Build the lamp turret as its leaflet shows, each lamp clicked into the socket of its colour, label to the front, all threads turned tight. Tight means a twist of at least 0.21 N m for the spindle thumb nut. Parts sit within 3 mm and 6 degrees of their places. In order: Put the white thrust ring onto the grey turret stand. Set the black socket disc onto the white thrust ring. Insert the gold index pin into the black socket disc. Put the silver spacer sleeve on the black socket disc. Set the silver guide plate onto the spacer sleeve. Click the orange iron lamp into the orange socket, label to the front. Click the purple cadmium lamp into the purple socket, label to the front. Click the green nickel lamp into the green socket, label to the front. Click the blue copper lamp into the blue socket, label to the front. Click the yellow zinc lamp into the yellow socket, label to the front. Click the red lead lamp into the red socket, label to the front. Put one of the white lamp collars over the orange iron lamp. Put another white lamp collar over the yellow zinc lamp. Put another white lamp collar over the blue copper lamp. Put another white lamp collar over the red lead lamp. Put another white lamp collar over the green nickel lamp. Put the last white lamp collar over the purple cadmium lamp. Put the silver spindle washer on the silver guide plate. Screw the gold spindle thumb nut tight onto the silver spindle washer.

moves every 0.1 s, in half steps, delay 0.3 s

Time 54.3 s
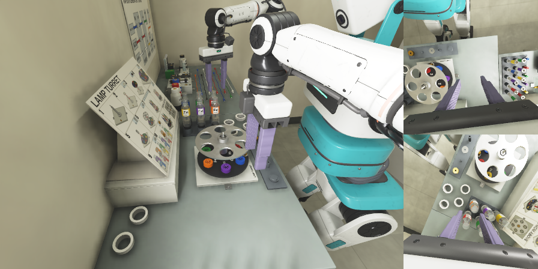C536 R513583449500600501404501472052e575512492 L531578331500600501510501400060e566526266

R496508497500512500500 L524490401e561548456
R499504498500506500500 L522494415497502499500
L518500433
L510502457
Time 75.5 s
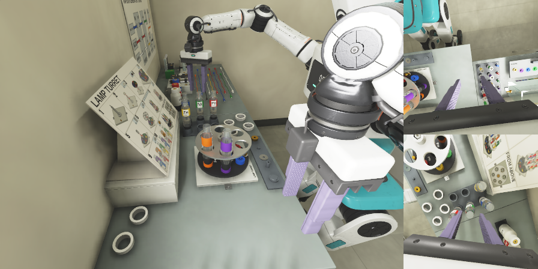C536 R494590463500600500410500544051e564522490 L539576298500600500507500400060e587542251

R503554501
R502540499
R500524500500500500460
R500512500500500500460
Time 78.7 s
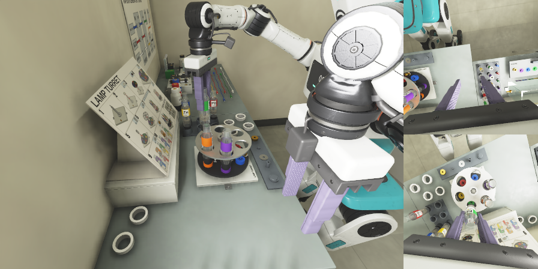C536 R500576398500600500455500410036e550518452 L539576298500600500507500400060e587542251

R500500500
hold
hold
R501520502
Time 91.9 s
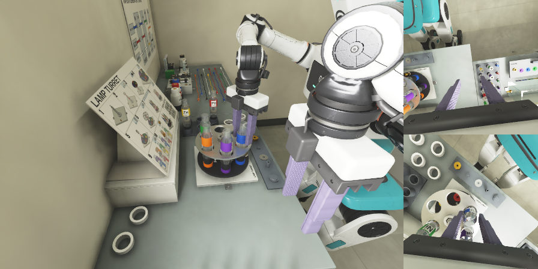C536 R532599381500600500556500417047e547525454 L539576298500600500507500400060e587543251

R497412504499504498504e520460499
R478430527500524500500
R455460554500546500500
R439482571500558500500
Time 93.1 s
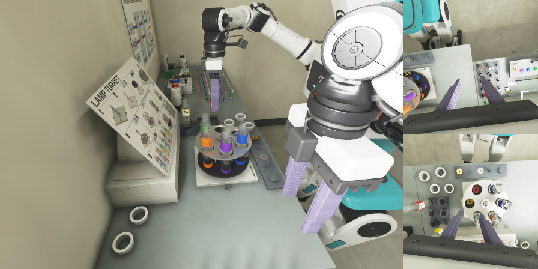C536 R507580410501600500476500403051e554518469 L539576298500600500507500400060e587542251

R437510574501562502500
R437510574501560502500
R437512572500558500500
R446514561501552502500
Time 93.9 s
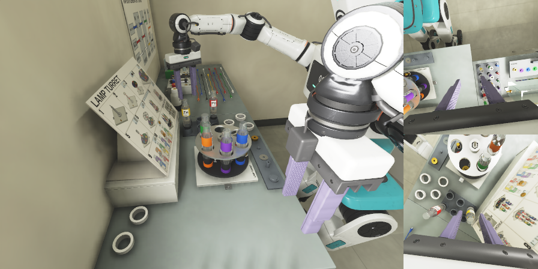C536 R481584441500600499409500458051e550526468 L539576298500600500507500400060e587542251

R499502503500502500500
hold
R499502498
hold
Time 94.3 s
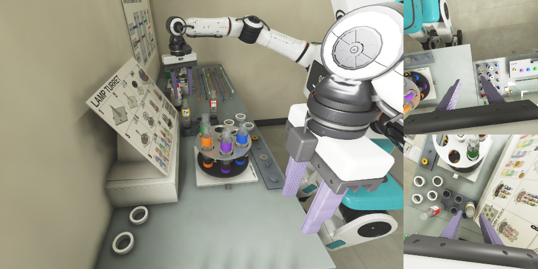C536 R478586445500600500406500467051e549527467 L539576298500600500507500400060e587542251

hold
R500518500
R502538499e502506513
R503554501e502512517
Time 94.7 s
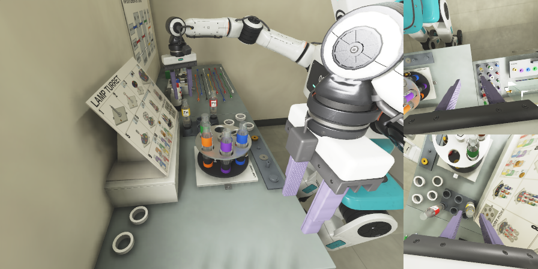C536 R478586445500600500406500467051e549527467 L539576298500600500507500400060e587542251

R503560501e500518518
R501562502
R501554502
R503540501
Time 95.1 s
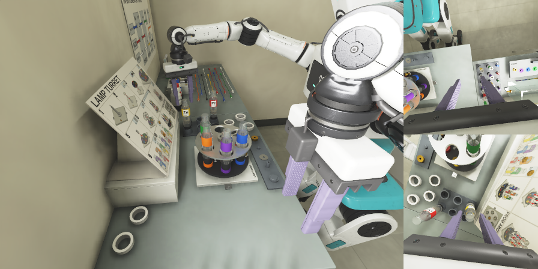C536 R478597444500600500406500467051e549530470 L539576298500600500507500400060e587542251

R502526499501500502460
R500512500501500502460
R498502501500500500460
hold
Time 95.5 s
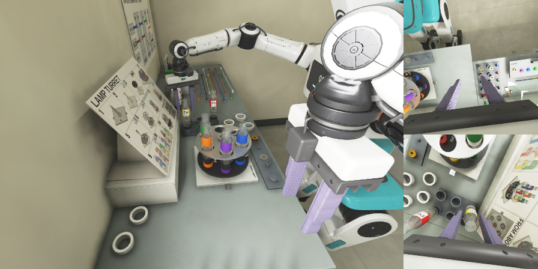C536 R479606445500600500406500467051e549534472 L539576298500600500507500400060e587542251

R499498498500500500460
R501500497500500500490
R500496500500500500490
R500478500500500500490
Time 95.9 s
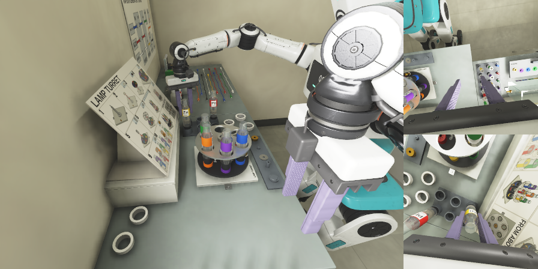C536 R479606445500600500405500467036e548534472 L539576298500600500507500400060e587542251

R500456500500498500500
R503434496500490500500
R507422492500480500500
R521430479500464500500
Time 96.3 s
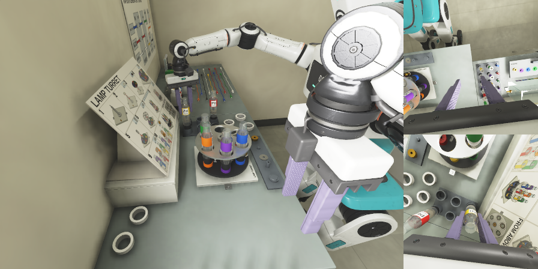C536 R479602445500600500406500467036e549532471 L539576298500600500507500400060e587542251

R536446464500450500500
R543458456500444500500
R546464453499442498500e515472504
R547472452499442498500
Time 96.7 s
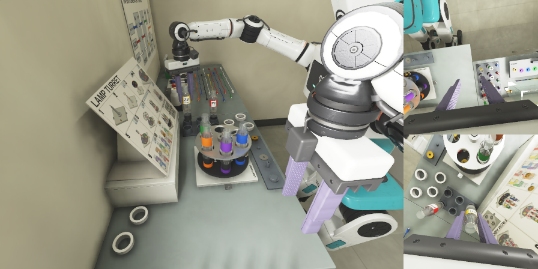C536 R483587440499600500418500443036e551526471 L539576298500600500507500400060e587542251

R548476449499444498500
R548478449499444498500
R548480449500444500500
R548482449500444500500
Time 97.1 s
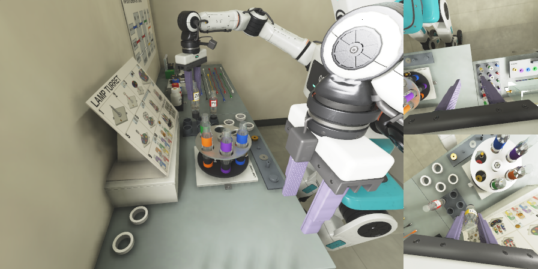C536 R493580429500600500450500414036e554521472 L539576298500600500507500400060e587542251

R550484448499444498500
R550486448501444497500e503488487
R550490448502444499500e502488486
R542494454500452500500e499494489
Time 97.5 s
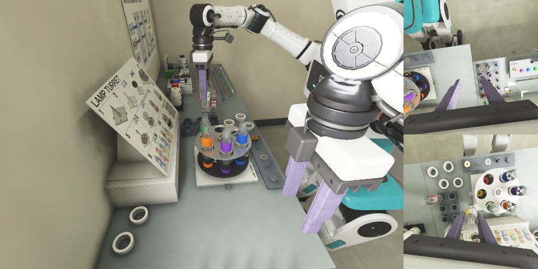C536 R504576418500600500491500400036e555518472 L539576298500600500507500400060e587542251

R532500466499464498500e498498492
R519504479499476498500
R511506490499488498500
R504506496499494498500
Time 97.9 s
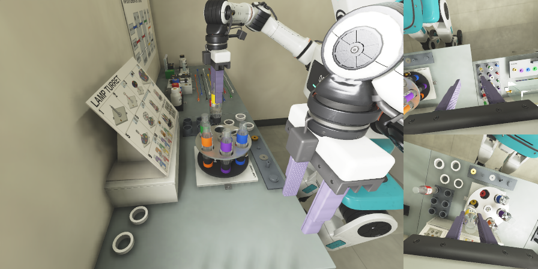C536 R513575408500600500527500404036e555517469 L539576298500600500507500400060e587542251

hold
hold
hold
R500520500
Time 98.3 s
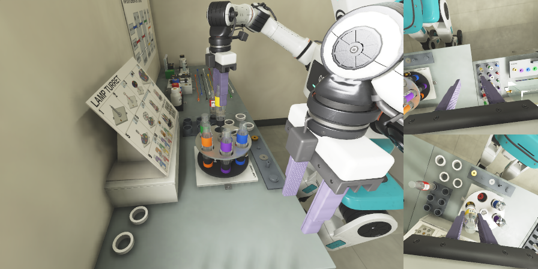C536 R515576407501600500534500406036e555517469 L539576298500600500507500400060e587542251

R501542502
R502558504
R502562504
R503560501
R502552499e496514506
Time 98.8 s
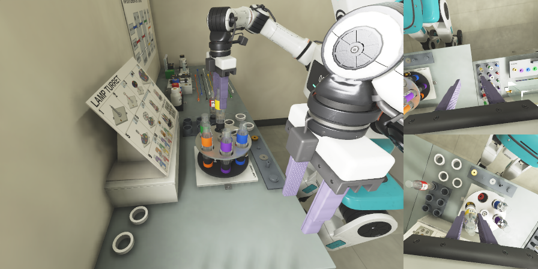C536 R515582407501600500533500406036e554521471 L539576298500600500507500400060e587542251

R501536502e497508504
R500520500
R500516500
R500518500501500502500
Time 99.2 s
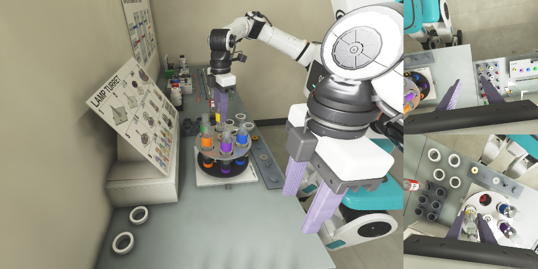C536 R515595407501600500533500406036e552525472 L539576298500600500507500400060e587542251

R500518500
R500520500
R500520500
R500528500
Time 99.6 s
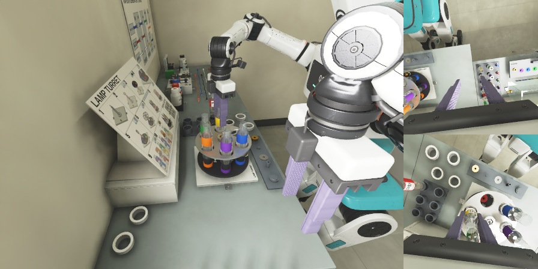C536 R515599407500600500533501406036e552526472 L539576298500600500507500400060e587542251

R500528500499500498500
R502526499
R502518499
R502510499
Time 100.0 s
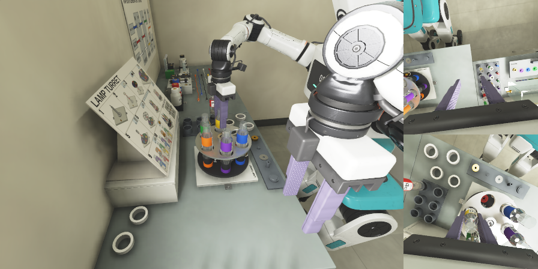C536 R515600407499600500533500406036e551527473 L540576298500600500507500400060e587542251

R502502499
R502496499
hold
hold
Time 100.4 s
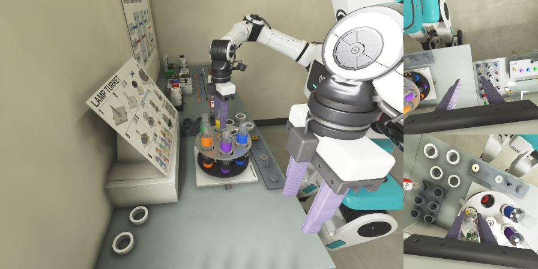C536 R515600407500600500533500406036e551527473 L539576298500600500507500400060e587543251

R502496499
hold
R502496499500500500511
hold
hold
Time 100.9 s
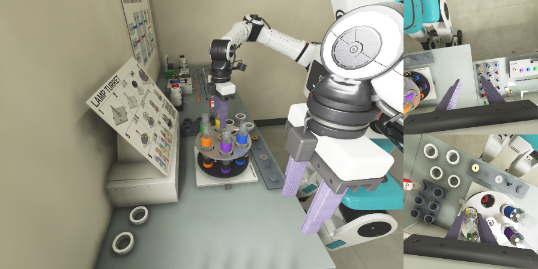C536 R515600407500600500533500406036e551527473 L539576298500600500507500400060e587542251

R500498500
R498498501
R498482501
R500460500
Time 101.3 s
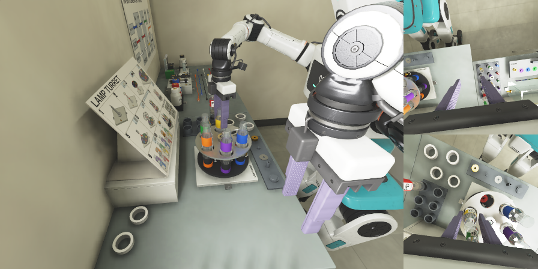C536 R515599407500600500533500406047e552526473 L539576298500600500507500400060e587542251

R500432500e512468492
R500416504500504500504e516462492
R498430528500520500500e522470509
R497456553500536500500
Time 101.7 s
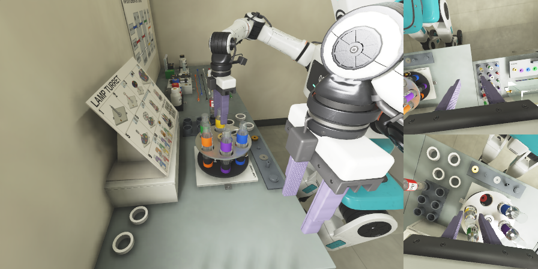C536 R515590407500600500533500406047e553523472 L539576298500600500507500400060e587542251

R494476572500546500500
R495492579499550498500
R493502580501552497500
R493504580502552499500e531500545
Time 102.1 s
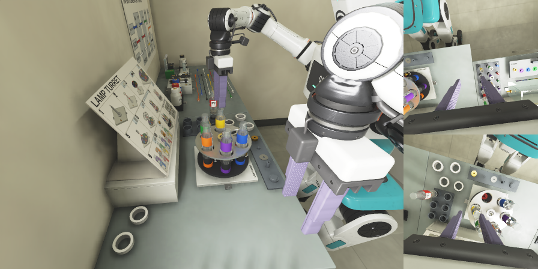C536 R514579417499600500510500400051e559518478 L539576298500600500507500400060e587543251

R495504579501552502500e533500544
R496506581500552500500e533506544
R493510584502552499500e531508540
R492510582502552499500
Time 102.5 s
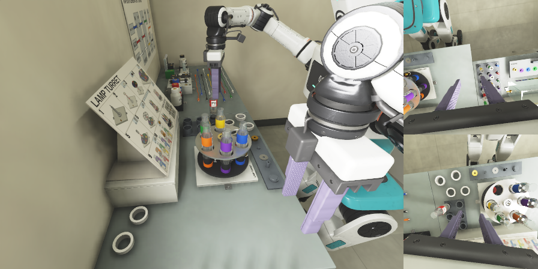C536 R513579435500600500470500405051e566519488 L539576298500600500507500400060e587543251

R493512580500552500500
R493516575500550500500
R496516563503540501500
R496516547503530501500
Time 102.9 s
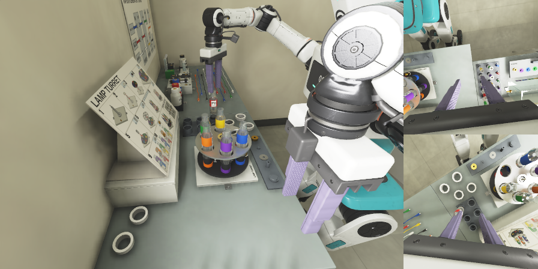C536 R512582453500600499435500424051e572522497 L539576298500600500507500400060e587542251

R497512526500520500500
R498508514500510500500
R498506505500504500500
hold
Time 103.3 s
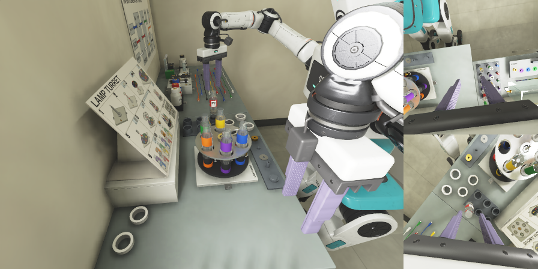C536 R511585464500600500418500442051e575524501 L539576298500600500507500400060e587543251

hold
hold
R503520501
R503540501e501508506
R501554502e501512506
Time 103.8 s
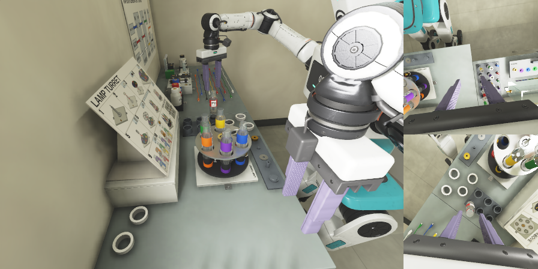C536 R511586464500600500417500444051e576525502 L539576298500600500507500400060e587542251

R501560502
R502560504
R502554504
R500540500
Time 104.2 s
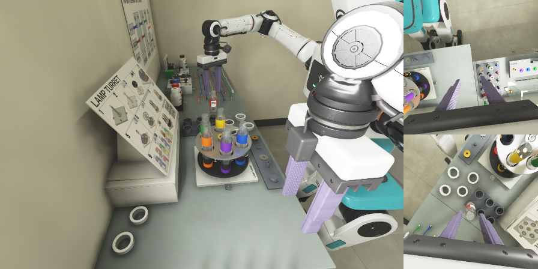C536 R511595465500600500417500444051e575528503 L539576298500600500507500400060e587543251

R500526500500502500460
R500512500500502500460
R500504500501500502460
hold
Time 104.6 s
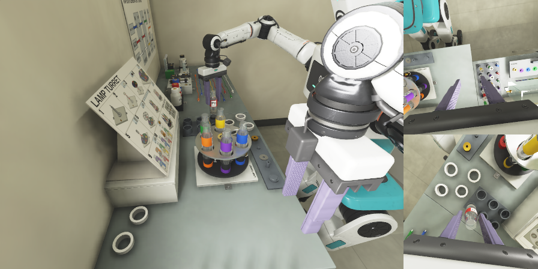C536 R511605465500600500417500444051e575531504 L539576298500600500507500400060e587543251

R500498500500500500460
hold
R500496500
R502478499
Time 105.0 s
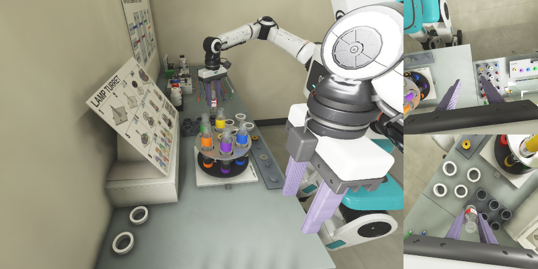C536 R511607465500600500417500444036e575532504 L539576298500600500507500400060e587543251

R501456497500498500500
R501432493500490500500
R505418484500478500500e502466486
R513426460500462500500e496464479
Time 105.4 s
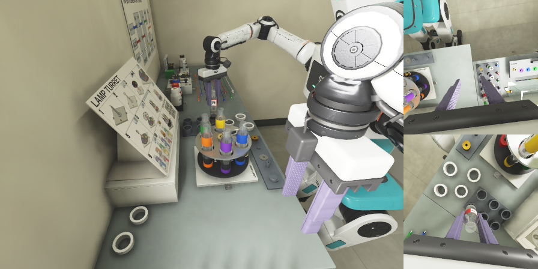C536 R511603465500600500417500444036e575530504 L539576298500600500507500400060e587543251

R521444434502450499500e487470475
R523460421502444499500e481476471
R525468416500444500500e479480471
R526472413497444499500e478482469
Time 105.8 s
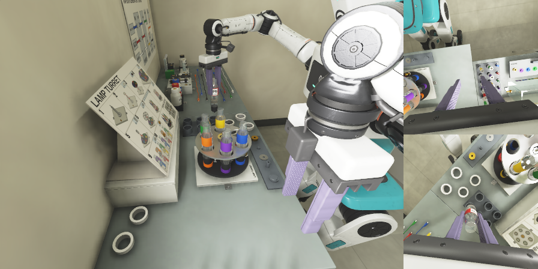C536 R513588458499600500431500428036e575523500 L539576298500600500507500400060e587542251

R527476415499442498500e475482463
R526478413499442498500e473484460
R525480411500444500500e473484455
R527482411500444500500e471484452
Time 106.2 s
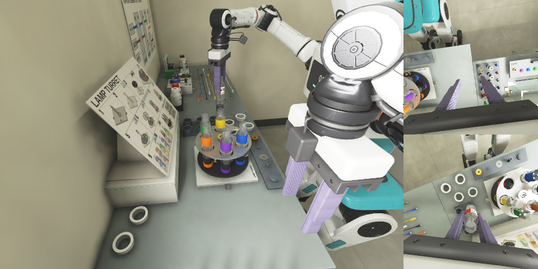C536 R519581440500600500468500405036e570519493 L539576298500600500507500400060e587542251

R527484411497444499500e470488450
R527488411497444499500e471490447
R525492416500444500500e472492445
R520496429500452500500e476496452
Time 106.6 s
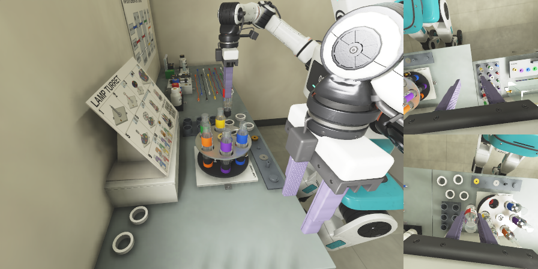C536 R525576420500600501512501401036e563515482 L539576298500600500507500400060e587542251

R517502445499464498500e482500464
R510504466497478499500
R504504482498488501500
R503504492 L500500500
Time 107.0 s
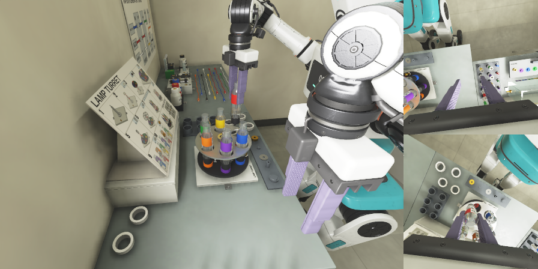C536 R530575403500600501549501413036e558514471 L539576298500600500507500400060e587542251

R501504497500498500500
hold
hold
hold
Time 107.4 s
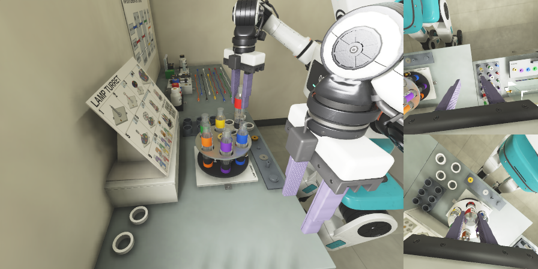C536 R531576399500600500556500417036e557515470 L539576298500600500507500400060e587542251

R500516500
R500534500
R498548501
R497556499
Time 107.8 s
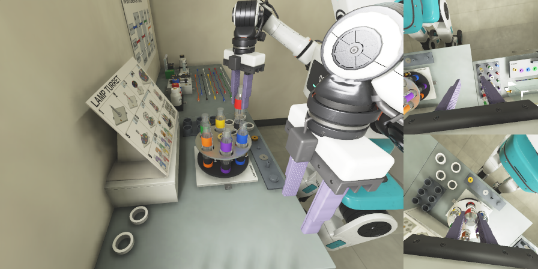C536 R531578399500600500556500417036e556515470 L539576298500600500507500400060e587542251

R497558499e490518498
R499554498500502500500
R499540498
R500526500
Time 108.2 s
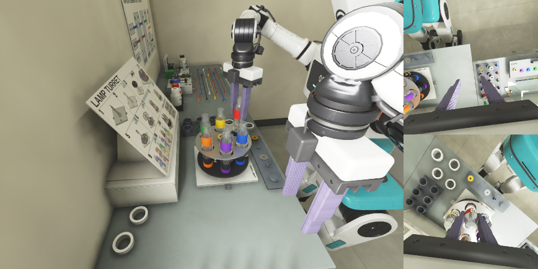C536 R530589399500600500556500417036e554520470 L539576298500600500507500400060e587543251

R500518500
R500514500
R500514500
R500516500
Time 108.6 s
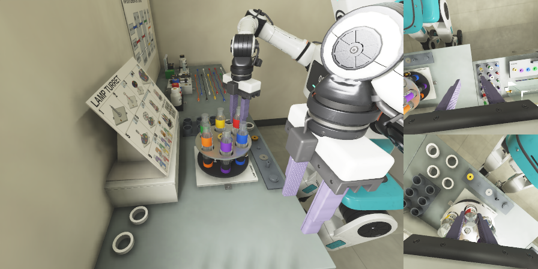C536 R530596399500600500556500417036e553523470 L539576298500600500507500400060e587543251

R500518500
R500518500
R500520500
R500526500
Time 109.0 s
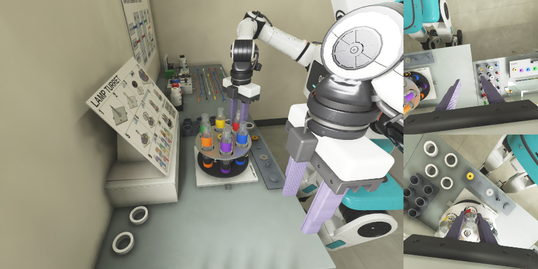C536 R530600399500600500556500417036e552524471 L539576298500600500507500400060e587543251

R500526500
hold
R500518500
R499510498
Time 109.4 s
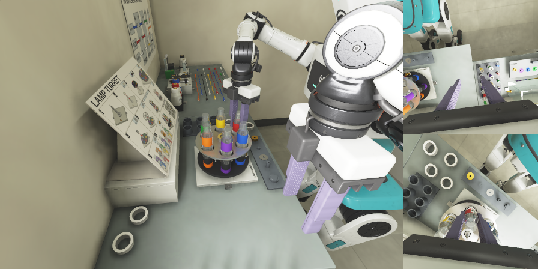C536 R530600399499600500556500417036e552525471 L540576298500600500507500400060e587542251

R499502498
R500496500
R500494500
hold
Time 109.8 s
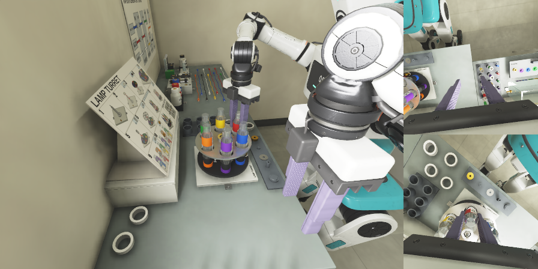C536 R530600399500600500556500417036e552525470 L539576298500600500507500400060e587543251

hold
R500500500
hold
hold
hold
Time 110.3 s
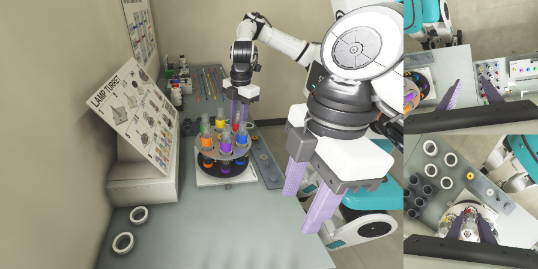C536 R530600399500600500556500417036e552525471 L539576298500600500507500400060e587543251

R500500500500500500511
hold
hold
hold
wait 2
